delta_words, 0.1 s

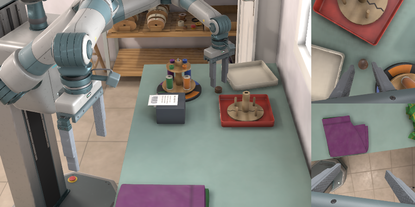R -197 666 872, 0 100 0, -36 0 -93, 128. L 216 981 1707, 0 100 0, -82 0 -57, 50. Base. Camera 1031, -3 53 85, 100 5 0

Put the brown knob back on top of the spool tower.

R right 0 L down 21 B500500500
